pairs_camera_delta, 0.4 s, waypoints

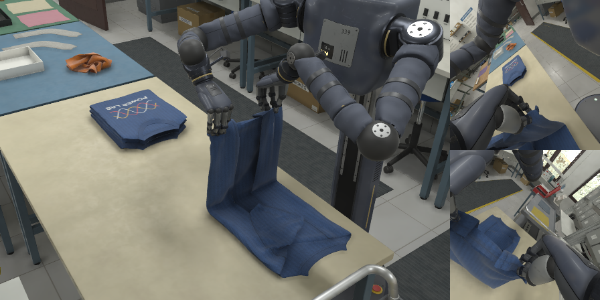R -12 -58 1370, 0 85 53, 63 41 -66, 2, tips 16 34 125, 22 52 126, 2 50 127, -13 47 122, -28 49 109. L 146 -128 1481, 0 85 53, 63 41 -66, 0, tips 14 -37 125, 22 -53 126, 1 -51 125, -13 -47 122, -27 -49 109. Base. Camera 1783, 0 -84 -54

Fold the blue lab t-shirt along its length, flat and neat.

R: position x=-17 y=-17 z=+26 rotation rx=+0.4 ry=+3.3 rz=+2.1 grip=-2 thumb thumb_x=+5 thumb_y=+44 thumb_z=-23 index index_x=-4 index_y=-26 index_z=-13 middle middle_x=+3 middle_y=-14 middle_z=-8 ring ring_x=+0 ring_y=-1 ring_z=+0 little little_x=+0 little_y=+0 little_z=+0 | L: position x=-10 y=-10 z=+16 rotation rx=+0.0 ry=+3.1 rz=+2.0 thumb thumb_x=+7 thumb_y=-42 thumb_z=-24 index index_x=-3 index_y=+25 index_z=-12 middle middle_x=+4 middle_y=+12 middle_z=-7 ring ring_x=+0 ring_y=+1 ring_z=+0 little little_x=+0 little_y=+0 little_z=+0 | base forward=+0 left=+0 turn_left=+3.5
